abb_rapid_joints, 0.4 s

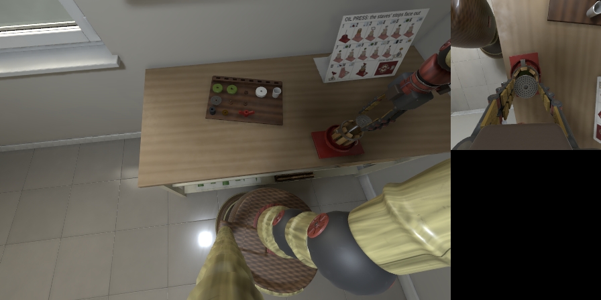R joints 28 -2 23 97 0 63 -132, 473 -228 232, 0 1 -100, 97 25 0, 57. Torso joints 174. Base. Camera 30 202 779, 35 8 -93, 23 -97 0
MoveAbsJ [27.6,-2.1,22.6,96.8,0.4,62.9,-132.1], vmax, fine, tool0;
g_MoveTo 56.9;
Set_torso [173.7];
Set_base [0.0,0.0,0.0];

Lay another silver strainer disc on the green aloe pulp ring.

MoveAbsJ [27.5,-2.1,23.0,97.2,0.4,62.1,-132.0], vmax, fine, tool0;
g_MoveTo 46.7;
Set_base [0.0,0.1,0.0];
